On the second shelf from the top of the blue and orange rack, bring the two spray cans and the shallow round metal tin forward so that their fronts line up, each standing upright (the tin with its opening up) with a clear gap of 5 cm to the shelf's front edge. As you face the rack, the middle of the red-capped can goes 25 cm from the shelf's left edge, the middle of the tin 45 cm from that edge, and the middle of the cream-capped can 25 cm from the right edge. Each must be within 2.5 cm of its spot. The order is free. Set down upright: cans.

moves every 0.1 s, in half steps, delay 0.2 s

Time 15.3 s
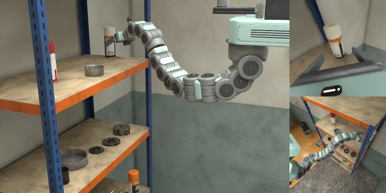C517 R458570744450541577584500554110e519577654

R478500535500496500500
R463500555500496500500
R457504567500496500500
R456500560
R467498549502500499475e493470549
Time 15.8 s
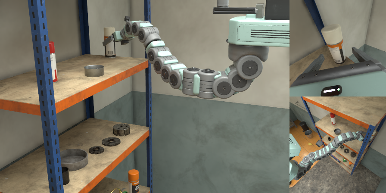C517 R452570753449541576583500556110e516571657

R473498538e499490548
R483506531e504486535
R487500514501498502500
R496502506
hold
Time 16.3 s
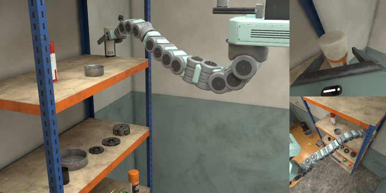C517 R444570764449541576583499556103e514559667

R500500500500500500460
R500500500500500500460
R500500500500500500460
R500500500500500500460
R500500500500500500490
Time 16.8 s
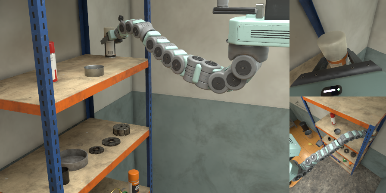C517 R444570765448540576582500557066e514560668

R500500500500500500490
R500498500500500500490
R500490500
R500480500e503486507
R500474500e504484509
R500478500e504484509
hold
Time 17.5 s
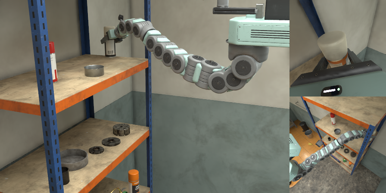C517 R444568764449540576583500556066e514558668

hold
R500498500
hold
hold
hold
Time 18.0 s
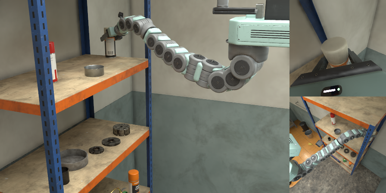C517 R444565764448540576582500557068e515557669

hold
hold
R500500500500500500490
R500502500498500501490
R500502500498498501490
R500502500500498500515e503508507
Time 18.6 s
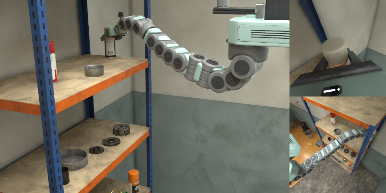C517 R444565764448540576582500557065e515557669

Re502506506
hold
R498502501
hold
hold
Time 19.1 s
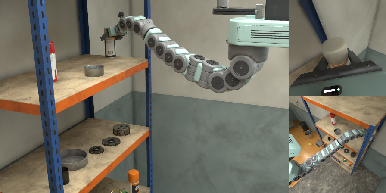C517 R444565764448540575582500557066e515557670

hold
hold
R500504500
R502512499
R501520497
R501526497
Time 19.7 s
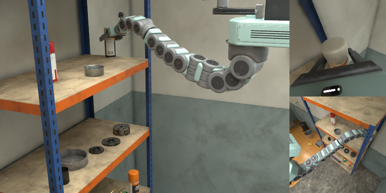C517 R444566765448540575582500557080e515557670

R502520499
hold
hold
R500500500500500500460
R500500500500500500460
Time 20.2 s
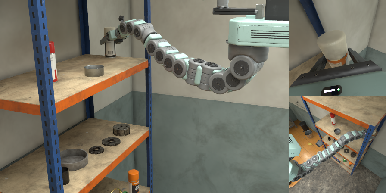C517 R444570764448540575582500557080e515564670

R500500500500500500460
R500500500500500500460
R500500500500500500460
R500500500500500500490
R500500500500500500490
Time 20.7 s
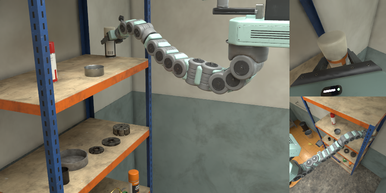C517 R444570764448540575582500557065e515564670

R500492500500500500490
R500482500
R500474500
R500476500
R500486500
hold
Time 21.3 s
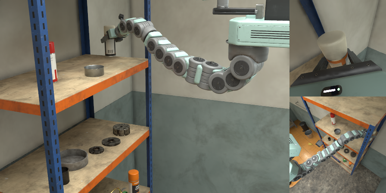C517 R444567764447540575582500557065e515560670

hold
hold
R504498483498498501500
R508498462498496501500
R511500439500492500500
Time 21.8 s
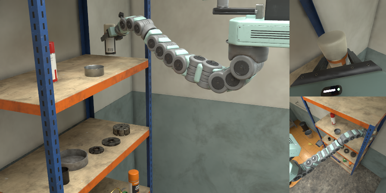C517 R444565764447541575582500557065e515558670

R512498421502488499500
R515500409500486500500
R515498404500486500500
R516498401500486500500
R516498400500484500500
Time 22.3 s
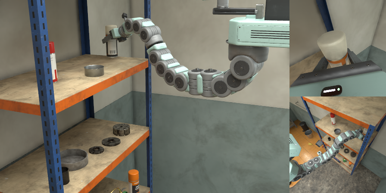C517 R449566741440541569575500566065e519577665

R516500400499484498500e536524482
R516498400499484498500
R518500394499486498500
R517498397500484500500
R513502414498486501500
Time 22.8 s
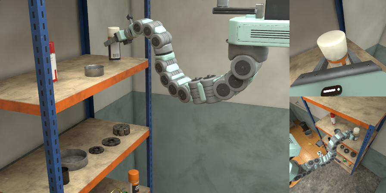C517 R454566714431541560566500575065e526585660

R512512432499490498500
R506516458499494498500
R503516481500496500500
R500514496
R499510498500500500527
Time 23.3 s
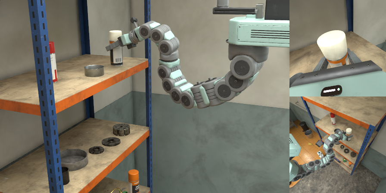C517 R456569698427541554559500580065e528590656

hold
hold
hold
hold
hold
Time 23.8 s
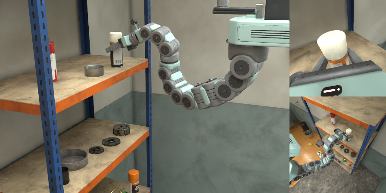C517 R456570698427541554559500580075e529591656

hold
hold
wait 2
R517498488500500500518
R536496473
R556494458500498500500
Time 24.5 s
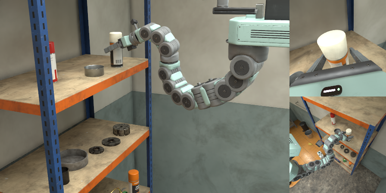C517 R457570698426541554559500580092e529591656

R562494443
R546500435497494499500
R519500429497492499500e553460506
R485500424499488498500e525464487
R456500414499482498500e502470473
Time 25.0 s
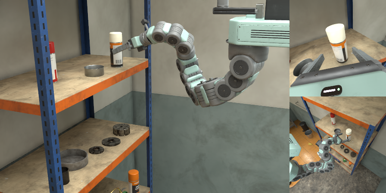C517 R469569682425540552557500582110e552581665

R440498411498480501500e472486464
R433496409498480501500e447500458
R429498411500480500500e436508453
R430498413500482500500e437512449
R432500412501482502500
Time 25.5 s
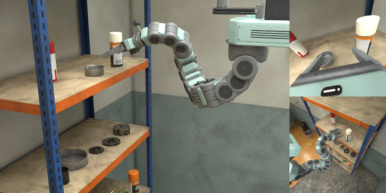C517 R454569658417541538542501591110e544578654

R429500411501480502500
R429500411500480500500e427520436
R429498411500482500500
R429498411501482502500
R428500418501482502500
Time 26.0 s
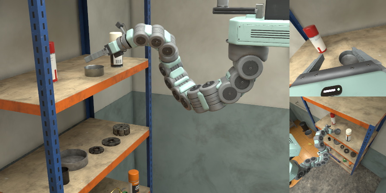C517 R437569637412542525527501596110e529581642

R423500433501484502500
R422502451501490502500
R435500476501494502500
R453500496
R476500506
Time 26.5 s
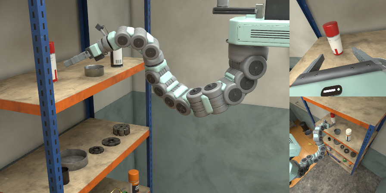C517 R415570618410542512513501599110e511584619

R492500501
hold
hold
hold
hold
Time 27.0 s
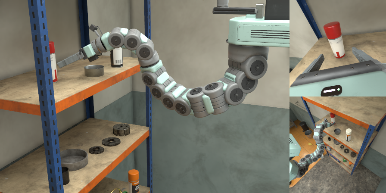C517 R412570619410541512513501599110e509585616

R482498503
R459498507
R436500508
R424504511503502501500
R428500509
R441504506500502500475
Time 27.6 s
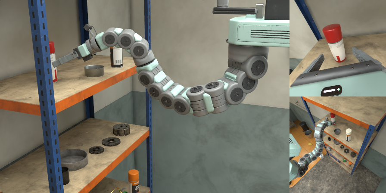C517 R401570621410541512513501599110e501581608

R457500506
R467500503
R482502503503500501500
R494500502
hold
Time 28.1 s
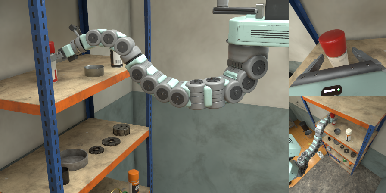C517 R388570622409541512513500599101e495576602

R500500500500500500460
R500500500500500500460
R500500500500500500460
R500500500500500500460
R500500500500500500490
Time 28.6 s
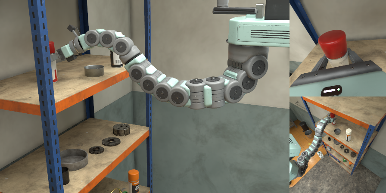C517 R388570622409540513513499599065e495576602

R500500500500500500490
R500498500500500500490
R500490500
R500480500
R500476500
R500480500
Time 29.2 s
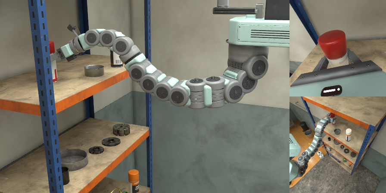C517 R388568622409540513513499599065e495575601

R500488500
hold
hold
R515498489498500501500
R532498478498498501500
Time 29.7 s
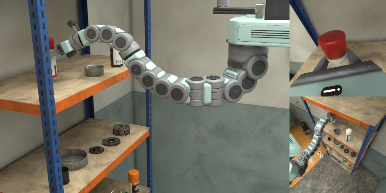C517 R388565622409540513513499599065e494572601

R550500465498496501500
R564498457498494501500e538530518
R574498449500492500500
R575500446500492500500
R565508454499494498500
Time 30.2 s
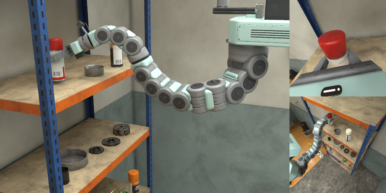C517 R403565612409540509510501599065e503580605

R550514463499496498500
R527518477499496498500
R513520490
R504512498
R500506500500500500527
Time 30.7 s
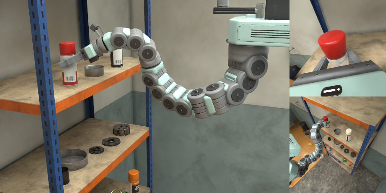C517 R414569604409541506507501600065e509585612

hold
hold
hold
hold
hold
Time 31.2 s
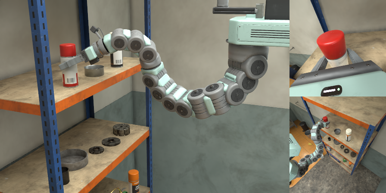C517 R414570604409541506507501600077e509585612

hold
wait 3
R517498499502500499518
R536498498
R555498496
R570498496e538492553
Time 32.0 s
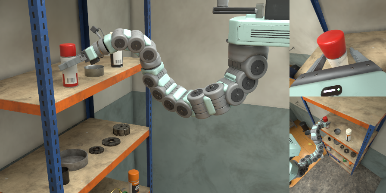C517 R417570604409541506507500600092e511585615

R585496494500498500500e552476565
R587494495e559462566
R582490493e556458559
R574490494e549454548
R558492497e539458535
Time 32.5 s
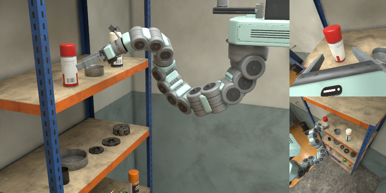C517 R437568603408540507507500600110e525579630

R537492499e527468523
R519496498e511484510
R506500499
hold
hold
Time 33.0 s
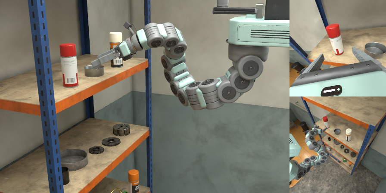C517 R448566602409540506507500600110e531572636

hold
hold
hold
hold
hold
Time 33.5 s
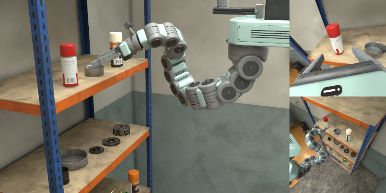C517 R448566602409541506506500600110e531572635

hold
hold
hold
hold
hold
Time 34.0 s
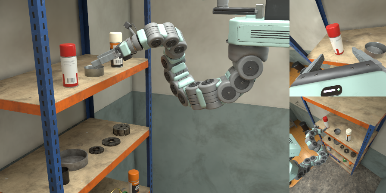C517 R448566602409541506506500600110e531572635

done
